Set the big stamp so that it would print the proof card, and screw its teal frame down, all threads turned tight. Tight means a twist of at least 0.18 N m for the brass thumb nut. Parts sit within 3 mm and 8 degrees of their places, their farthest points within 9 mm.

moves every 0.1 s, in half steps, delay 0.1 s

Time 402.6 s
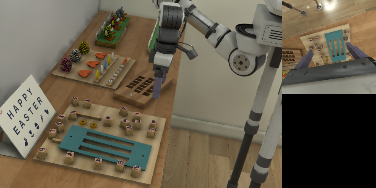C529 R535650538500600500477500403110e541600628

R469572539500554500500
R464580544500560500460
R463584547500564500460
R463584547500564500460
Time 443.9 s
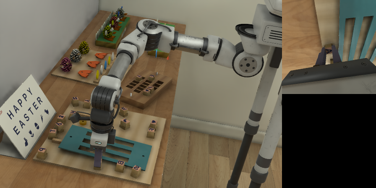C529 R494705510500600500504500600020e524625592

R500470502
R505446515500498500500
R511432534500494500500
R520444567500486500500
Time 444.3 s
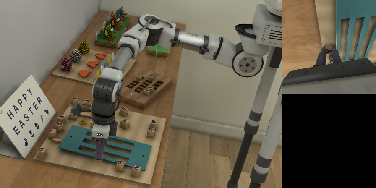C529 R495697512500600500503500600020e525622594

R527468597500478500500
R532486614500474498500
R535496617502474498500
R535500617502474500500
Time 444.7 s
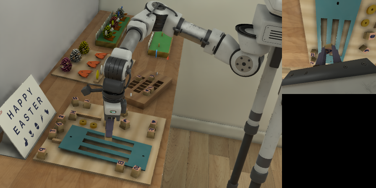C529 R501691534500600500486500599020e530615614

R536500619500474500500e558498608
R534498620500474498500
R534500620502474498500
R536500619502474498500
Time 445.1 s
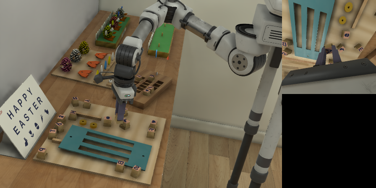C529 R509690559500600500467500594020e543614638

R535498617500474500500
R535498617500474500500
R536500619502474500500
R536500619502474498500
